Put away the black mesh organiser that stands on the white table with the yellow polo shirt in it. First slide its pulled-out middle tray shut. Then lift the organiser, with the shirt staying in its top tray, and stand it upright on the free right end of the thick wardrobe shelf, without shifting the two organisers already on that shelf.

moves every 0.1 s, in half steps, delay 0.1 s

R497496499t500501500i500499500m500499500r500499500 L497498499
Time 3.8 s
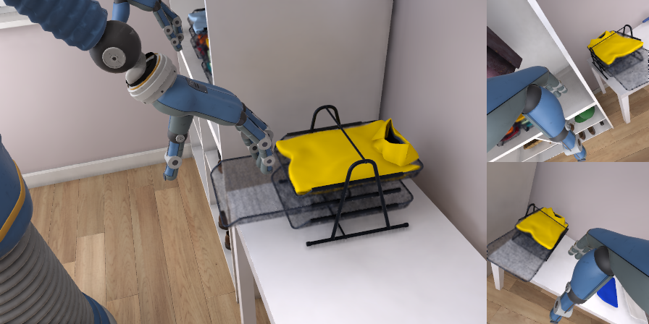C535 R472637444500600500597500525154t526483696i537667699m507668700r478668694e362497411 L414629582500600500403500475154t527517696i537333698m507332700r478331694e301519638

R502498504t500509502i500491501m500491500r500491500 L497502495
R509498509499500503500t500511502i500487501m500488500r500488500 L500508487
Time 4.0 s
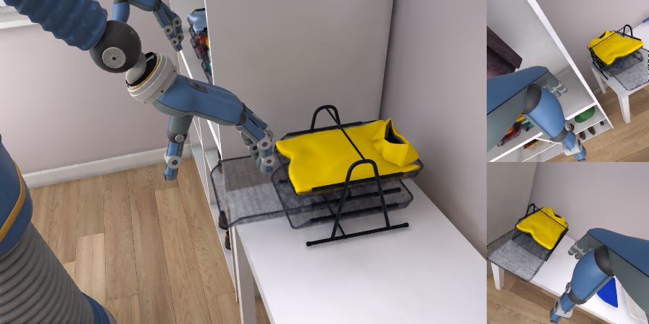C535 R472637444500600500597500525153t526486697i537663699m507665700r478665694e362497411 L414629581500600500403500475154t527517696i537333698m507332700r478331694e301519637

R517500516t500516501i500487500m500488500r500488500 L500516475501500497500
R526500523i500488500m500488500r500488500 L504526464502500495500
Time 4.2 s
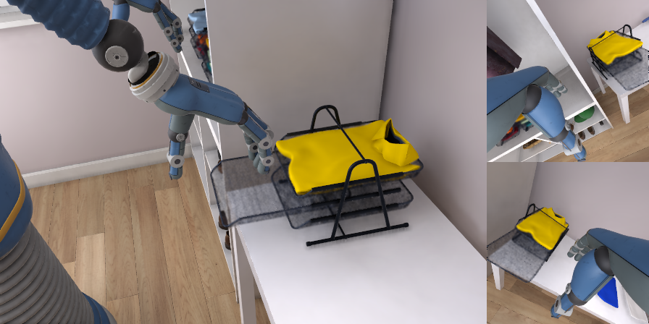C535 R474637445498600500597502525133t527495699i537653700m507656700r478656694e364498413 L414630580500600500403500475154t527517696i537333698m507332700r478331694e303518636

R529502530t500509499i500488500m500488500r500488500 L503534455502500495500
R535504536501498497500t500510500i500487500m500488500r500488500 L504538448502502495500
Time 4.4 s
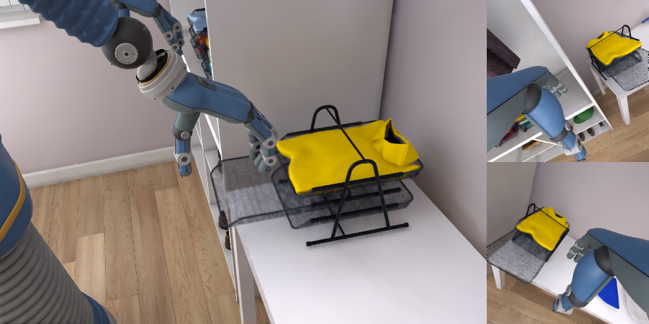C535 R477638448498600499597502525119t527502698i537645700m507648700r478648694e366499415 L415633576502600501403502474154t527517696i537333698m507332700r478331694e307517634

R539508540500498496500t500512500i500488500m500488500r500488500 L504544439501502493500e572508469
R546508544t500512500i500488500m500488500r500488500 L506550434501502493500e581514466
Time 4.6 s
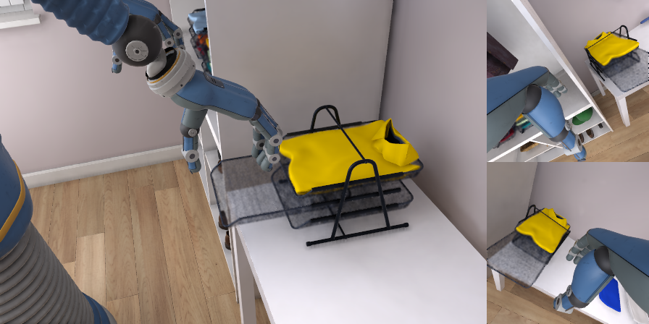C535 R480639451498600499597502526104t527509698i537637700m507640700r478641694e369501418 L416637571504600501403504475154t527517696i537333698m507332700r478331694e312517630

R549508549502500495500t500510500i500488500m500488500r500488500 L506556426501502493500e591518458
R551510554501500493500t500510500i500488500m500488500r500488500 L508562421501502493500e598524450
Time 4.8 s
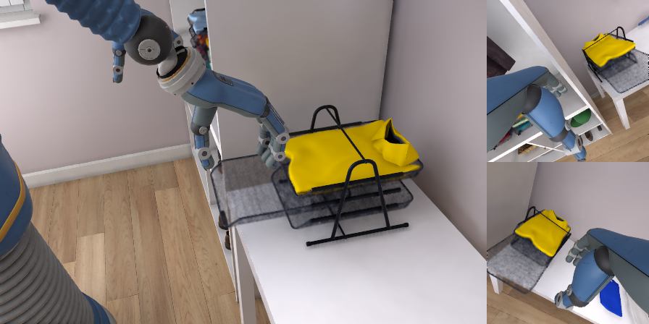C535 R485640456499600499596501526089t527516698i537629700m507633700r478633694e373503422 L417643565506600502403506475154t527517696i537333698m507332700r478331694e319518627

R555512557502498492500t500510500i500488500m500488500r500488500 L509564418502502490500e604532445
R558512558502498490500t500509500i500488500m500488500r500488500 L509568414502502490500
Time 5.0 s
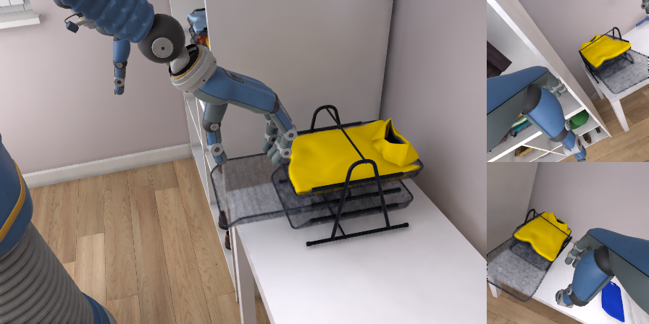C535 R490641461500600499596500527075t527522698i537621700m507625700r478625694e376506426 L418649557509600503404509475154t527517696i537333698m507332700r478331694e328519621

R561512560503498489500t500509500i500489500m500488500r500488500 L509570411501502488500
R563512564t500510500i500495500m500495500r500495500 L509574407500502491500
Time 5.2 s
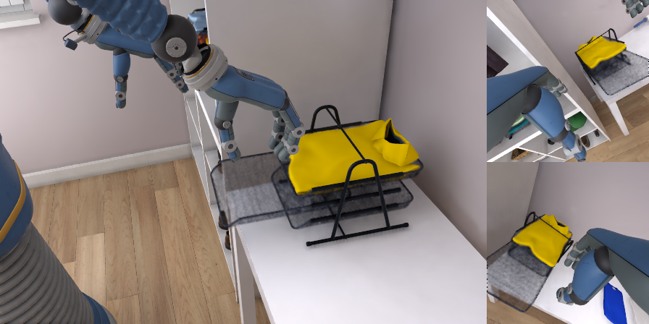C535 R496642466503600500596497527062t527528698i537614700m507617700r478617694e380509430 L419655550512599504404513476154t527517696i537333698m507332700r478331694e338523614

R562514566503500489500t500510500i500497500m500495500r500495500 L509576407500502491500
R564514566503500489500t500501500i500497500m500498500 L510576404500504491500
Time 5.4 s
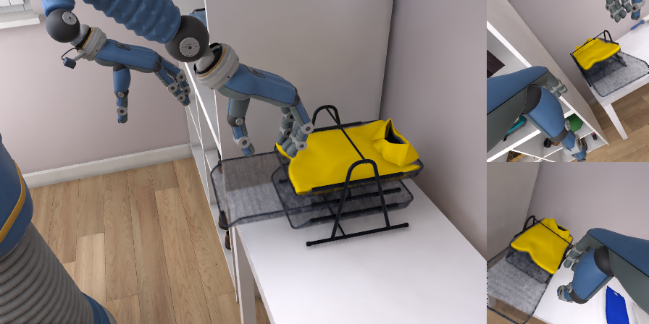C535 R502644472504600500596496527053t527534698i537612700m507614700r478614694e384513434 L421662541515599505404516476154t527517696i537333698m507332700r478331694e348527606

R564514566503500489500t501510498i500492499m500494499 L510576404501504488500
R565512567502498490500t500502500i500499500m500499500 L510576404501504488500
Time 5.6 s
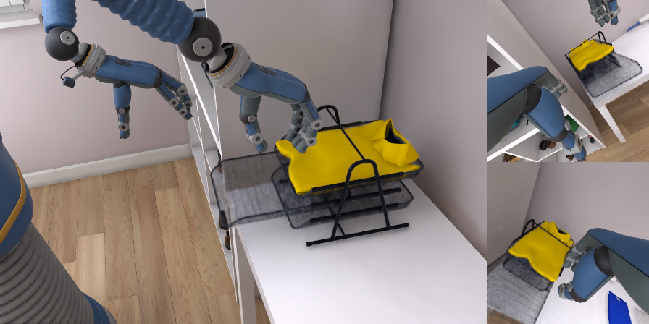C535 R509646478507600501596493527048t527536698i537608699m507612699r478612694e388518438 L422669532518598505405519477154t527517696i537333698m507332700r478331694e357533598

R563512568503498489500t501513498i500495499m500497499 L511576406501502488500
R563514568503498489500t499499501i500504501m500501501 L512576408502502490500
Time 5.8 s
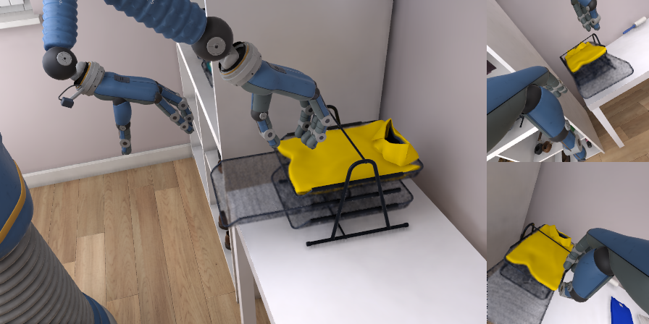C535 R515647484508600501596492528042t527541697i537607699m507610699r478612694e391523443 L424676524522597506405523477154t527517696i537333698m507332700r478331694e365540588

R562514566503500489500 L511574410500502491500
R562512565502500487500m500501500 L512570412500504491500
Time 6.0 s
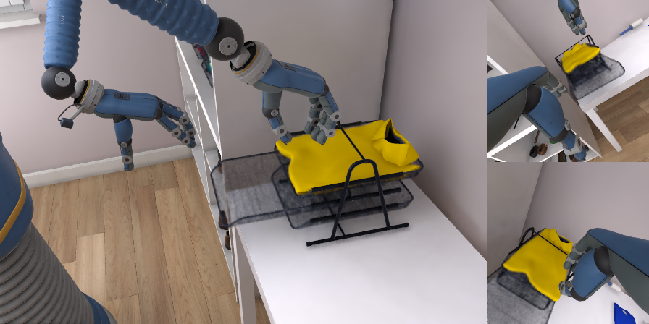C535 R521649490510599502595490528043t527541698i537609700m507611700r478612694e395528447 L425683515525597507406525478154t527517696i537333698m507332700r478331694e372548578

R560510561i500502500 L512568416500504491500
R557510560503498489500 L511566419501504488500
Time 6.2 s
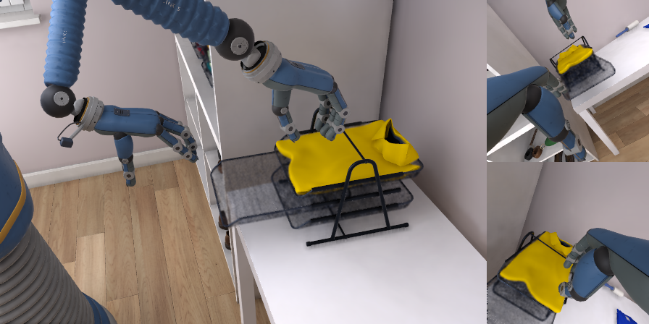C535 R526650494512599502595488528045t526539698i537610700m507611699r478612694e396531449 L426688509526596507406527478154t527517696i537333698m507332700r478331694e374551574

R555510557503498489500 L512562424501502488500
R551510552 L512560428500502491500e526592439
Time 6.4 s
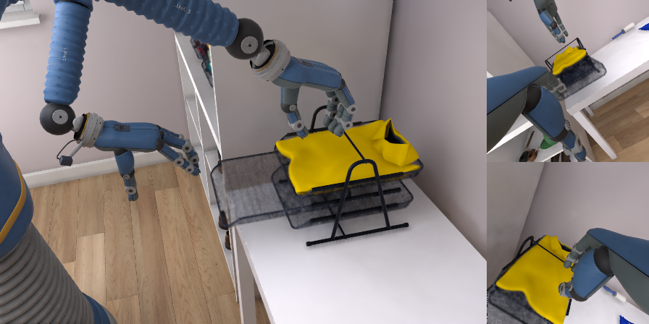C535 R533652501514599503595486529046t526539698i537611700m507611699r478612694e400540454 L428696500530595507407531479154t527517696i537333698m507332700r478331694e379562561

R547508550502500490500 L513554434501502493500e524602469
R542506545502500490500 L512550442501502493500e520598478
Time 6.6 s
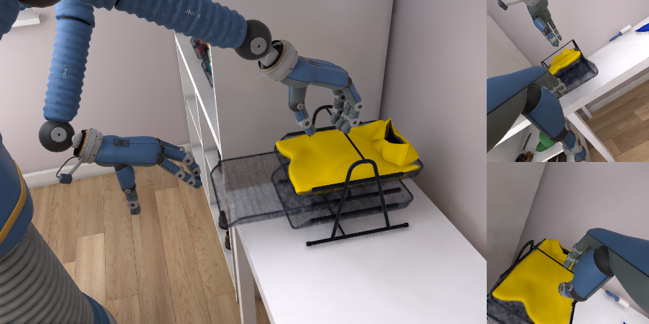C535 R537653505515599504594485529046t526539698i537611700m507611699r478612694e402546457 L429702493532594508408533480154t527517696i537333698m507332700r478331694e381570556

R536506542502500490500 L512542450e515590485
R532504535502500490500 L511536458499502494500e511584494
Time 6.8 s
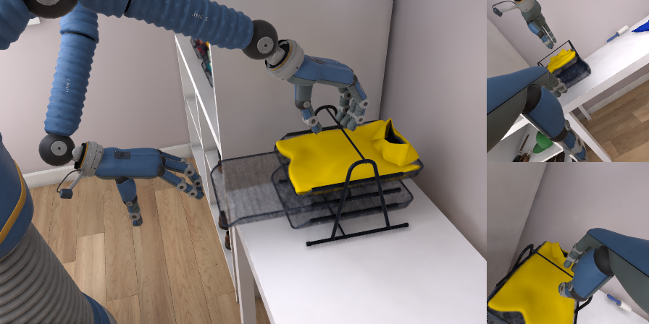C535 R541654509517599504594483529046t526539698i537611700m507611699r478612694e404551459 L431706488534594508408535480154t527517696i537333698m507332700r478331694e382579553

R526502527 L512530467499502494500e507572496
R518502522 L509524475e504554495
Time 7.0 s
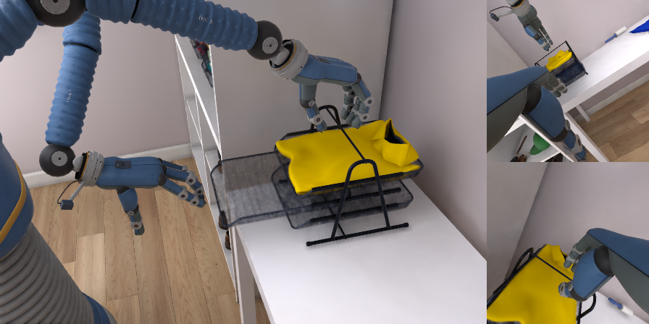C535 R544655512518598504594481529046t526539698i537611700m507611699r478612694e405556461 L432709484535593509409536480154t527517696i537333698m507332700r478331694e383585552

R511500512 L508512485
R504496507 L502504495
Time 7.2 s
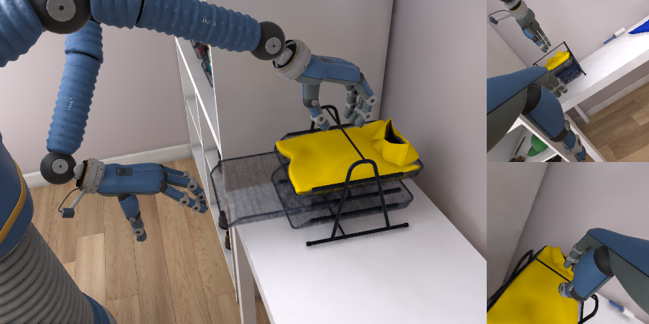C535 R546655514519598504594481529046t526539698i537611700m507611699r478612694e406558462 L433711482536593508409537481154t527517696i537333698m507332700r478331694e383588551

hold
R494496501501500497500
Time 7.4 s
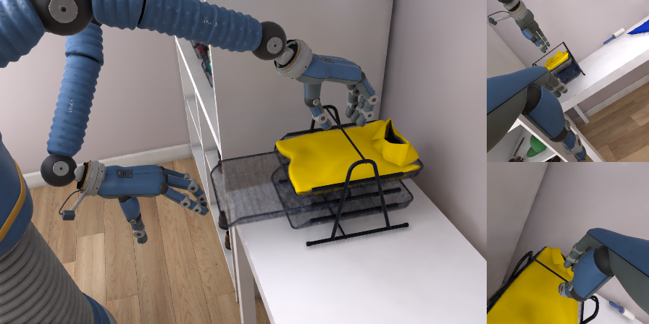C535 R546656514519598504594480529046t526539698i537611700m507611699r478612694e406558462 L433711482536593508409537481154t527517696i537333698m507332700r478331694e383589550

R496494500
hold
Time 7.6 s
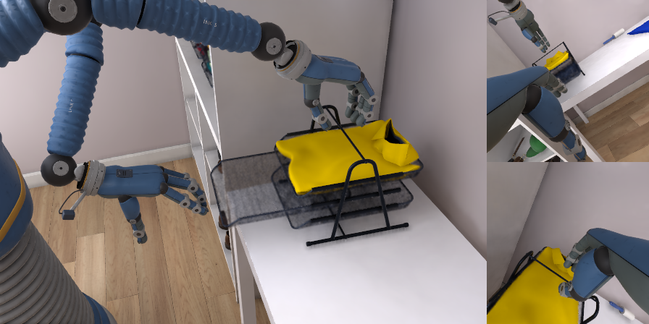C535 R546656514520598504593479529046t526539698i537611700m507611699r478612694e406558462 L433711482536593508409537481154t527517696i537333698m507332700r478331694e383589551

hold
hold
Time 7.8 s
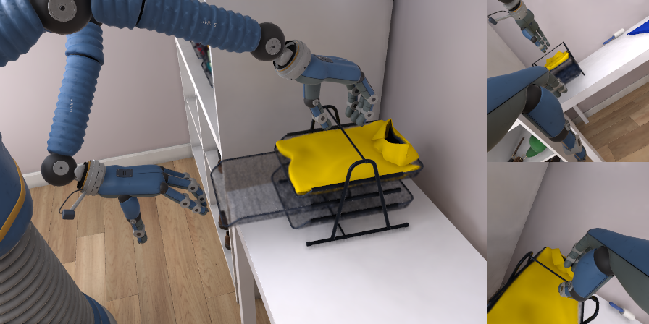C535 R546656514520598504593479529046t526539698i537611700m507611699r478612694e406558462 L433711482536593508409537481154t527517696i537333698m507332700r478331694e383589551

hold
L496494502
hold
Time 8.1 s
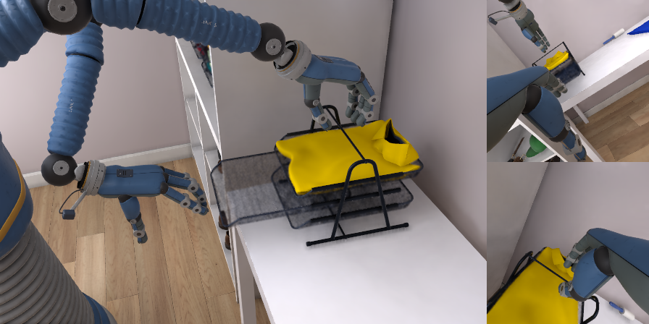C535 R546656514520598504593479529046t526539698i537611700m507611699r478612694e406558462 L433711482536593508409537481154t527517696i537333698m507332700r478331694e383589551

L496494502
hold
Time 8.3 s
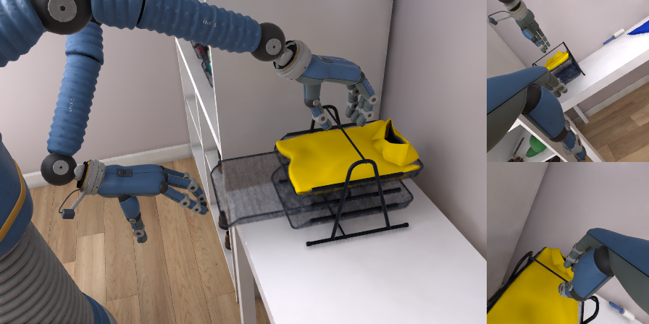C535 R546655514520598504593479529046t526539698i537611700m507611699r478612694e406558462 L433711482536593508409537481154t527517696i537333698m507332700r478331694e383588551

hold
R496510502t500506500i500494500m500496501r500495500
R498524501
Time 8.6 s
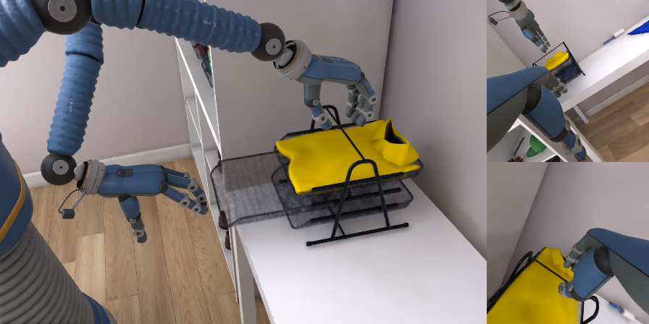C535 R547656514520598504593479529044t526540698i537610700m507610699r478611694e406558462 L433711482536593508409537481154t527517696i537333698m507332700r478331694e383588551

R501542502t500506500i500494500m500495500r500495500
R504550503t500505500i500494500m500494500r500495500
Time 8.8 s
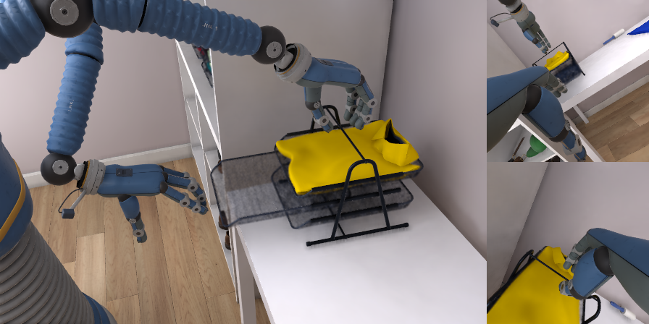C535 R547659514520598504593480529035t527545698i537605700m507607700r478607694e407561462 L433711482536593508409537481154t527517696i537333698m507332700r478331694e383588551

R504548503t500504500i500494500m500494500r500495500
R504538503499500498500t500504500i500494500m500494500r500495500
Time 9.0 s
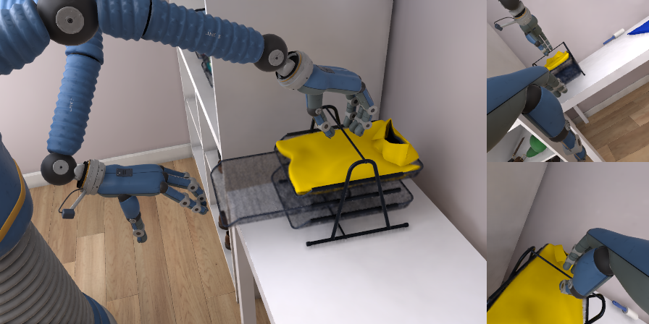C535 R548665514520598504594480529028t527548698i537601700m507603700r478604694e408565463 L433711482536593508409537481154t527517696i537333698m507332700r478331694e383588551

R498520501t500505500i500494500m500494500r500495500
Rt500505500i500494500m500494500r500495500
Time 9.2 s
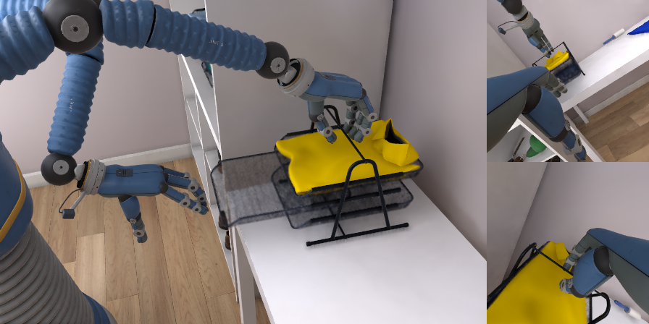C535 R548668514520598504593480529022t527550698i537597700m507599700r478601694e409568463 L433711482536593508409537481154t527517696i537333698m507332700r478331694e383588551

Rt500505500i500494500m500494500r500495500
R496494500t500505500i500493500m500494500r500495500
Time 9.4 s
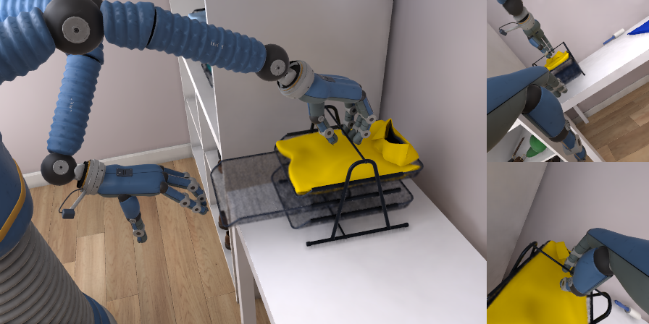C535 R548668514520598504593479529015t527553698i537594700m507595700r478597694e409568463 L433711482536593508409537481154t527517696i537333698m507332700r478331694e383588551

Rt499505500i500493500m500494500r500495500
Rt499505500i500498500m500494500r500495500 L501498502
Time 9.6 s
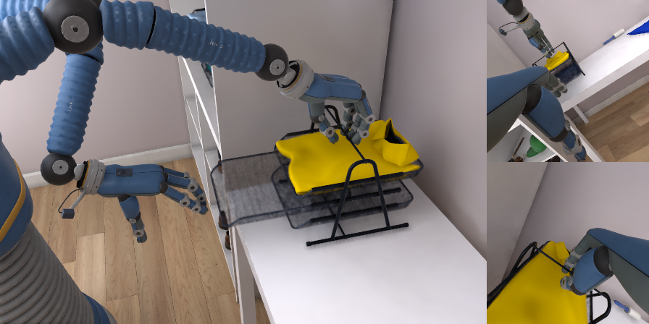C535 R548668514520598504593479529009t527557698i537590701m507591700r478594694e409568463 L433711482536593508409537481154t527517696i537333698m507332700r478331694e383588551

Rt500505500i500499499m500494500r500495500 L513500507
R494496501t500505500i500500499m500495500r500495500 L531500511
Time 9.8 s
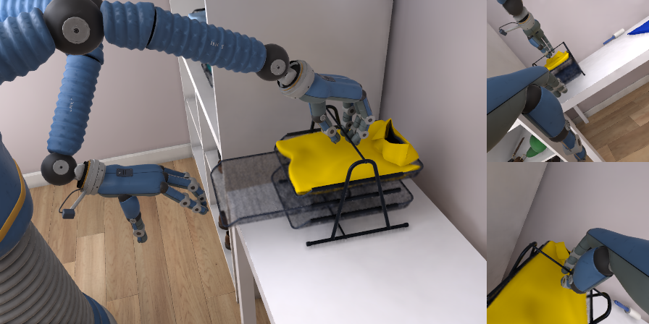C535 R548668514520598504593480529003t526560698i537590700m507587700r478591694e409568463 L434711482536593508409537481154t527517696i537333698m507332700r478331694e383588551

Rt500505499m500496499r500495500 L556500516
Rt500503499i500497499m500499499r500492500 L578498520
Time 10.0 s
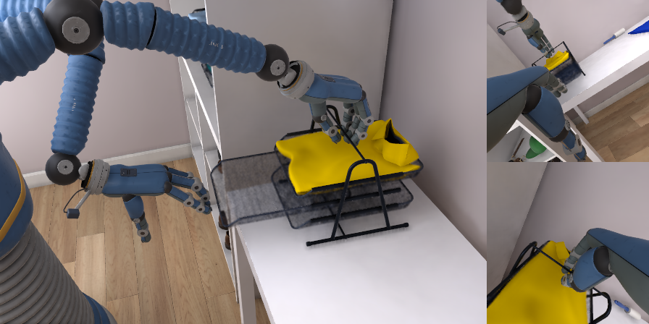C535 R548668514520598504593479529000t526563698i537590700m507585700r478588694e409568463 L438712483536593508409537481154t527517696i537333698m507332700r478331694e383588552

Rt501511496i500491497m500497498r500496499 L595496522
Rt502520492i499486495m500495497r500495498 L605494523e501512524
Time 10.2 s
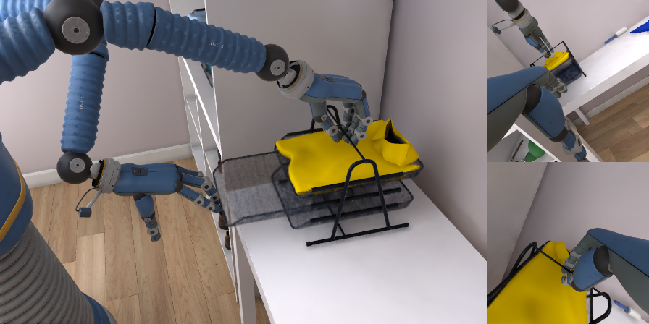C535 R549668514520598504593479529000t527566697i537589700m507584699r478585695e409568463 L446712485536593508409537481154t527517696i537333698m507335700r478332694e383588553

Rt503527489i499482493m500492496r501494497 L608492524m500496500
Rt503523490r501495498 L608492524m500495499
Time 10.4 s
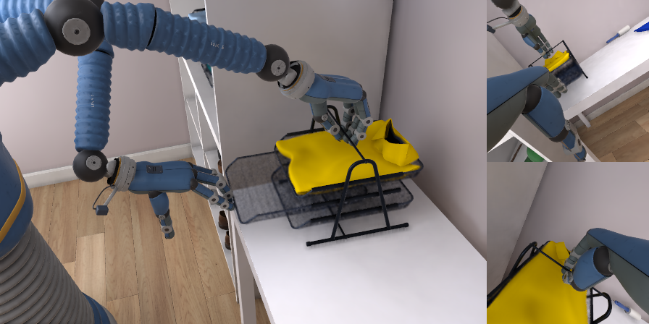C535 R549668514520598504593479529000t527571695i537588699m507582698r478584694e409569463 L456712487536593509409537481154t527517696i537333698m507335700r478332694e383589555

L607490522
L607490522497502499500m501494499
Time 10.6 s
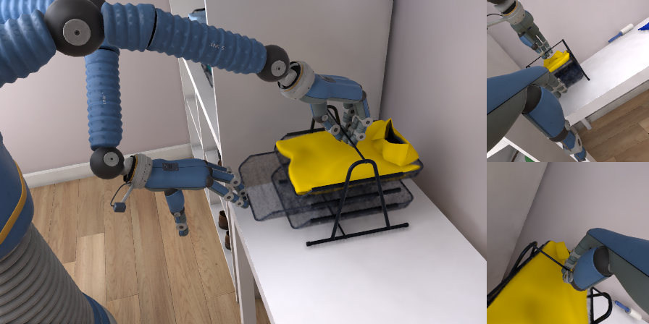C535 R549668514520598504593479529000t527571695i537587699m507581698r478584693e409569463 L465712489535593509409536481154t527517696i537333698m506336700r478332694e383589555

L599490520m501493499
L586490518m501492499e501532506
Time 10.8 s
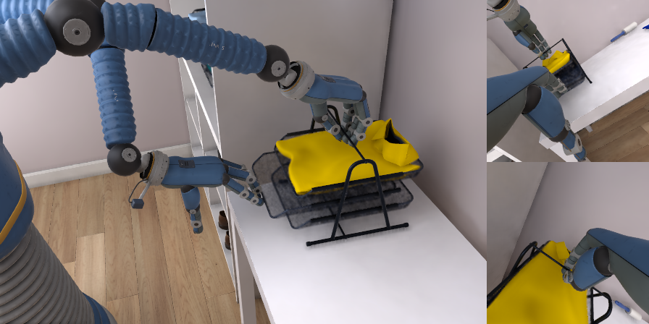C535 R549668514520598504593479530000t527571695i537587699m507581698r478584693e409569463 L475712490534594509409535480154t527517696i537333698m506335700r478332694e383590555

L566492513m501492499
L549492510m502492499
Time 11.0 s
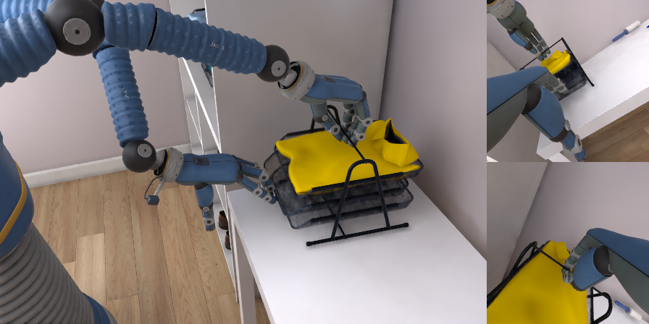C535 R549668514520598504593479530000t527571695i537587699m507581698r478584693e409568463 L482711491534594508408535480154t527517696i537333698m507334700r478332694e383592556

L537494510m501492499
L532494508m501492498
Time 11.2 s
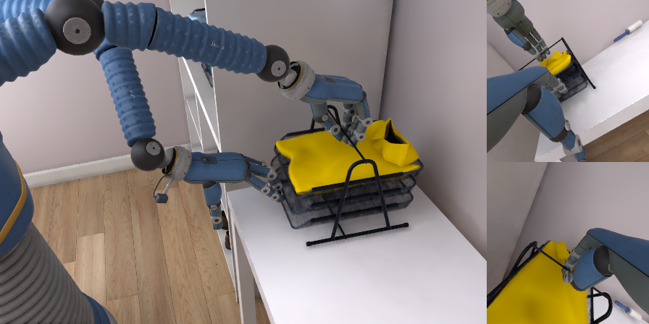C535 R549668514520598504593479530000t527572695i537587699m507581698r478584693e409568463 L486711492535593508409535480154t527517696i537333698m507334700r478332694e383593555

L519494506m501492498
Lm501491498
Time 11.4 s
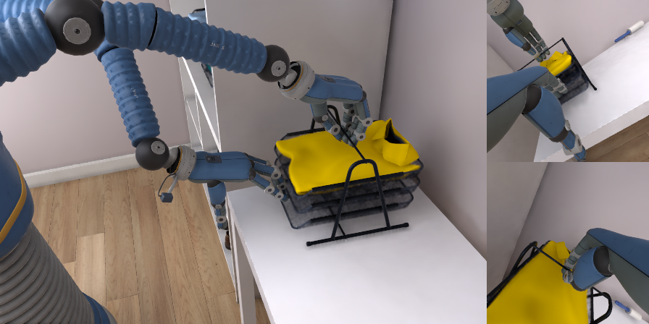C535 R549668514520598504593479530000t527572695i537588699m507581698r478584694e409568463 L488711492535593508409536480154t527517696i537333698m507335700r478332694e383594555

Lm501489498
L502494504500502500500
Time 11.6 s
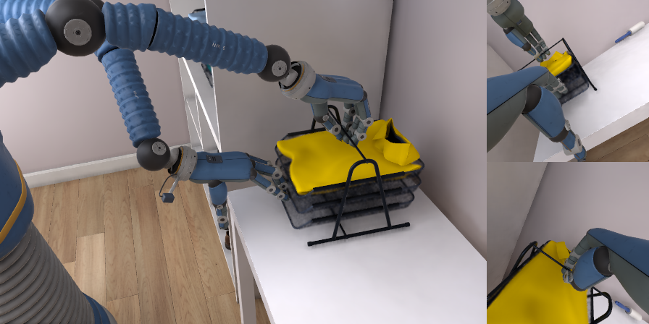C535 R549668514520598504593480530000t527572695i537588699m507581698r478584694e409569463 L488711492536593508409536480154t527517696i537333698m508335700r478332694e383594555

Lm500488498
Lm500488498
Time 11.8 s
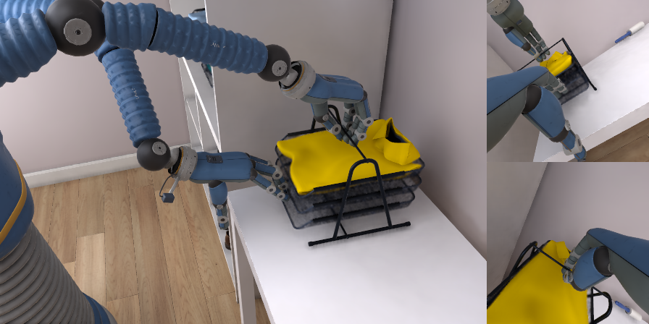C535 R549668514520598504593479530000t527572695i537588699m507581698r478584694e409568463 L488711492535593507409536481154t527517696i537333698m508335700r478332694e383594555

Lm500488498
Lt500499500i500501500m500491498r500501500
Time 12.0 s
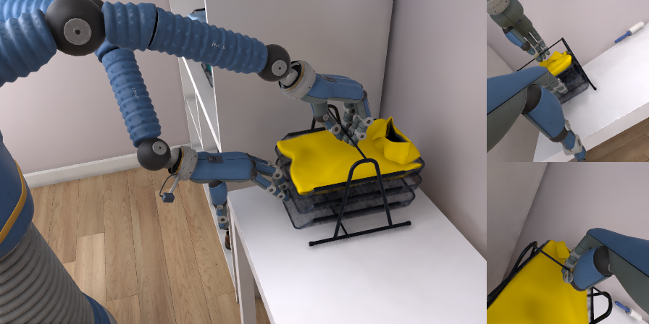C535 R549668514520598504593479530000t527572695i537588699m507581698r478584694e409568463 L488712492535593507409536481154t527517696i537333698m508334700r478332694e383594555

L490492503500502500500t500492501i500509501m499506499r500509500
L473490501499504503500t500488501i500513501m499510499r500512500
